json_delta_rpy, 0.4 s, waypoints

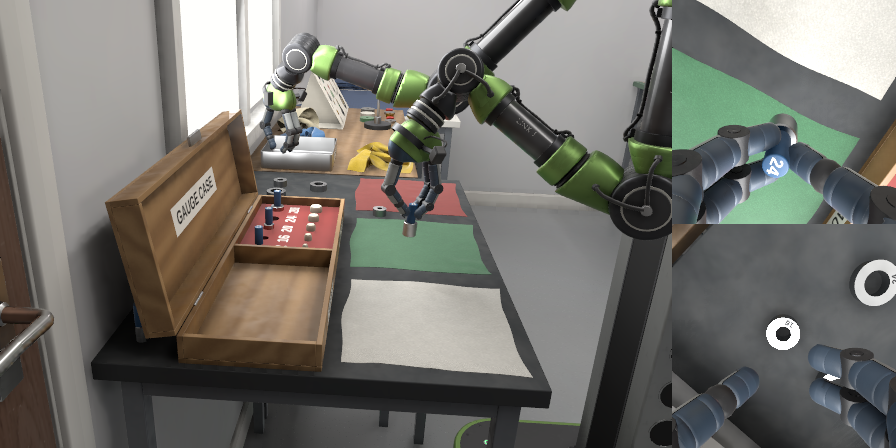R 714 -327 107, 0 1 -100, -82 58 0, 30, tips 0 -24 146, 12 23 147, -12 23 147. L 418 129 118, -1 0 -100, 94 34 -1, 2, tips 0 10 144, 12 -11 146, -12 -9 146. Base. Camera 497 1101 464, 5 -93 -36, -100 -6 3

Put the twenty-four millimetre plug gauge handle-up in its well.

{"right": {"position": {"x": -0.4, "y": -0.2, "z": 0.1}, "grip": 0.23, "thumb": {"thumb_x": 0.0, "thumb_y": 0.1, "thumb_z": 0.0}, "index": {"index_x": 0.0, "index_y": -0.1, "index_z": 0.1}, "middle": {"middle_x": 0.0, "middle_y": -0.1, "middle_z": 0.1}}, "left": {"position": {"x": 141.9, "y": -97.1, "z": 1.2}, "rotation": {"roll": -0.8, "pitch": 1.7, "yaw": 0.2}, "grip": 0.00, "thumb": {"thumb_x": 0.0, "thumb_y": -11.4, "thumb_z": -4.8}, "index": {"index_x": 0.0, "index_y": 11.6, "index_z": -4.7}, "middle": {"middle_x": 0.0, "middle_y": 8.6, "middle_z": -3.6}}, "base": {"forward": -0.1, "left": 0.2, "turn_left": 0.0}}
